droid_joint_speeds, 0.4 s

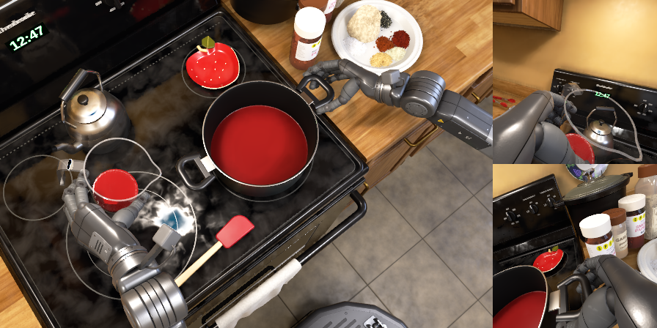R joints 50 47 -39 90 -120 43 -110, 637 -226 90, 31 76 -57, 92 -39 0, 61, tips 15 6 124, 21 94 125, 4 71 125, -12 77 122, -28 79 109. L joints 54 23 -11 103 18 -75 65, 646 235 263, 66 -47 -59, -73 -60 -34, 83, tips 15 7 125, 21 -95 126, 4 -89 126, -12 -87 121, -28 -88 109. Torso joints 299. Camera 332 204 996, 27 -22 -94, -61 -79 0

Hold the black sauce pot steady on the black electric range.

[0.00, 0.00, 0.00, 0.00, 0.00, 0.00, 0.00, 0.51, 0.000, 0.000, 0.000, 0.000, 0.000, 0.000, 0.000, 0.000, 0.000, 0.000, 0.000, 0.000, 0.000, 0.000, 0.000, 0.21, -0.37, -0.58, 0.06, -0.98, -0.12, 0.17, 0.29, 0.000, 0.000, 0.000, 0.000, 0.000, 0.000, 0.000, 0.000, 0.000, 0.000, 0.000, 0.000, 0.000, 0.000, 0.000, 0.000]
